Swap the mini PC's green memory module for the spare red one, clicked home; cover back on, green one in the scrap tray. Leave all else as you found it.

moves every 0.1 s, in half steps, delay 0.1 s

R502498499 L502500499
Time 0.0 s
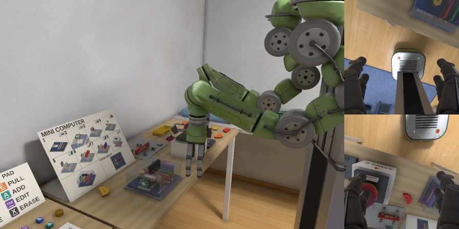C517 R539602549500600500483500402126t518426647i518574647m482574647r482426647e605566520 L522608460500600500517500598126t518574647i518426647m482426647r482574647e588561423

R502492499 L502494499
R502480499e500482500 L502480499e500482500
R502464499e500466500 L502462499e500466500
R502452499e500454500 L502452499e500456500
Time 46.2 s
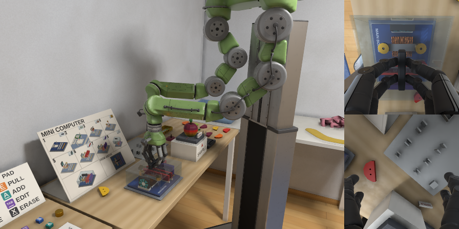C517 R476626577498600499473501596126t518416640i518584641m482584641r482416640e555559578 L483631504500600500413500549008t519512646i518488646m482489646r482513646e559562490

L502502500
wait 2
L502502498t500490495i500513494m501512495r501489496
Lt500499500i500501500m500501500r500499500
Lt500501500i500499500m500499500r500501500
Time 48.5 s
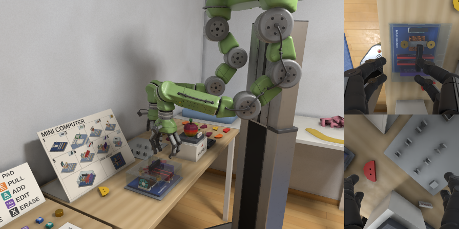C517 R477626577498600498473501596126t518416640i518584641m482584641r482416640e555559578 L495613497499600500413499549057t519536646i518463647m482463646r482535647e570561487

L552456472
L528478485t500501500
L509494495
hold
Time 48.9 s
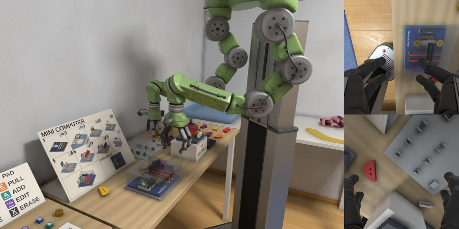C517 R477626577498600499473501596126t518416640i518584641m482584641r482416640e555559578 L504606492499600500413499550059t519537647i518463647m482463647r482538647e580558486

hold
hold
hold
hold
hold
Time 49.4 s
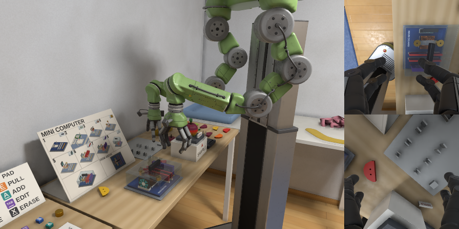C517 R476626577498600499473501596126t518416640i518584641m482584641r482416640e555559578 L504606492500600500413500550059t519538647i518463647m482463647r482538647e579558486

hold
hold
hold
hold
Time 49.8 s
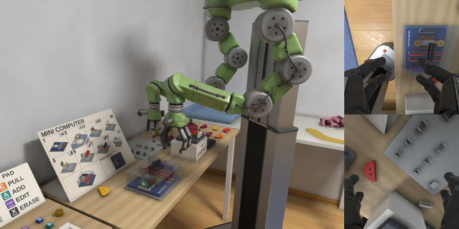C517 R476626577498600499473501596126t518416640i518584641m482584641r482416640e555559578 L504606492500600500413500550059t519538647i518463647m482463647r482538647e579558486

hold
hold
hold
hold
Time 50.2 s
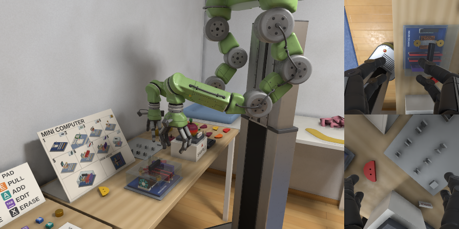C517 R476626577498600499473501596126t518416640i518584641m482584641r482416640e555559578 L504606492500600500413500550059t519538647i518463647m482463647r482538647e579558486

done
